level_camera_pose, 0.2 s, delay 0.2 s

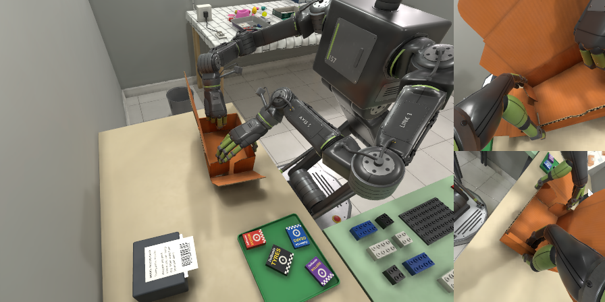R -27 588 709, -6 98 21, 27 22 -94, 4, tips 17 38 123, 23 57 123, 7 57 123, -10 43 56, -22 41 51. L 36 562 522, -14 99 -5, 92 15 35, 96, tips 15 17 120, 21 -111 122, 4 -111 122, -12 -112 119, -28 -109 99. Base. Camera 1415, 0 73 69, 100 -1 0
R493647427494598521527522406004t500500500i500500500m500500500r500500500l500500500 L509640381486599495592515535096t500500500i500500500m500500500r500500500l500500500 B500500500

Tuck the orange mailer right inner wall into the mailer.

R493651427494598521527522406000t502523490i498493498m499492497 L510642381489599496593512535096t500500501i501500500m500507502r500499500
